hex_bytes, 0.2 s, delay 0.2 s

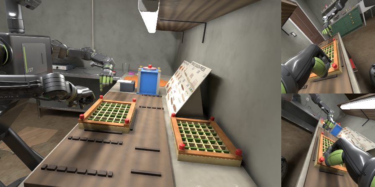R -229 276 668, 3 91 41, 25 -40 88, 0, tips 31 55 85, 16 55 126, 6 44 79, -10 40 77, -25 40 75. L -206 277 961, -3 91 -42, -11 41 91, 0, tips 21 -44 81, 17 -48 125, 6 -44 75, -10 -40 66, -22 -38 60. Base. Camera 1232, 2 28 96, 100 -7 0

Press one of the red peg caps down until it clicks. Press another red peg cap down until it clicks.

7FF7E583A800800800FFF7EF7ED7F480D7D07F88008008007FF8127E17FB8037CD7FE81782F800800800FFF800800800800800800800800800800800800800800800800800800
